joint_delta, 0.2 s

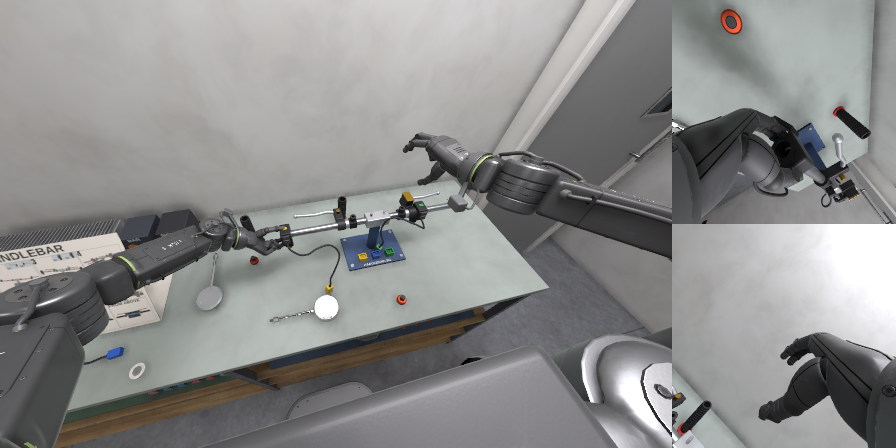R joints 86 95 -89 136 21 -28 70, 493 -289 439, 62 17 -77, 74 20 64, 65, tips 13 0 105, 20 78 105, 5 78 105, -8 34 55, -18 33 50. L joints 66 31 -99 63 -34 40 -89, 583 41 175, 15 -99 2, 4 3 100, 39, tips 13 -14 104, 20 -65 105, 5 -66 105, -9 -36 47, -18 -35 42. Torso joints 930. Base. Head -14 50. Camera 129 -19 735, 62 -15 -77, -24 -97 0

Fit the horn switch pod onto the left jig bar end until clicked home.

R500500500500500500500501t500499500m500500500r500500499l501500499 L499502499511500484509485t503462486i498520495m500520493r500501500l500500500 B500500500
